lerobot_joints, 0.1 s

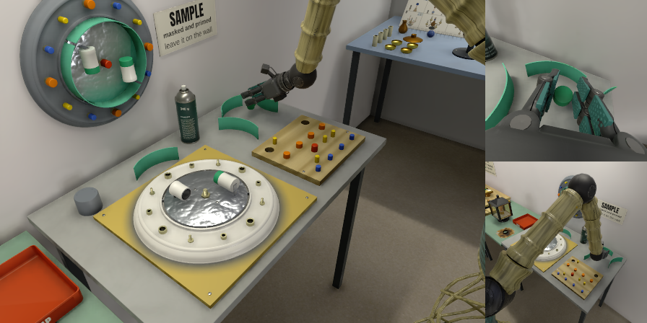R joints 133 30 -32 110 159 -43 13, 679 -745 67, 74 -41 -54, -49 -87 0, 34. Torso joints 630. Base. Camera 577 494 691, 9 -80 -59, -100 -9 -3
{"j1.pos": 133.2, "j2.pos": 29.9, "j3.pos": -32.5, "j4.pos": 109.9, "j5.pos": 158.7, "j6.pos": -43.3, "j7.pos": 13.5, "grip.pos": 31, "t1.pos": 629.9, "forward.pos": 0.0, "left.pos": 0.0, "turn_left.pos": 0.0}

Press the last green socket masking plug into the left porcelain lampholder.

{"j1.pos": 140.8, "j2.pos": 31.6, "j3.pos": -33.1, "j4.pos": 109.3, "j5.pos": 144.8, "j6.pos": -31.1, "j7.pos": 16.3, "grip.pos": 22, "t1.pos": 629.9, "forward.pos": -0.1, "left.pos": 0.0, "turn_left.pos": 0.0}
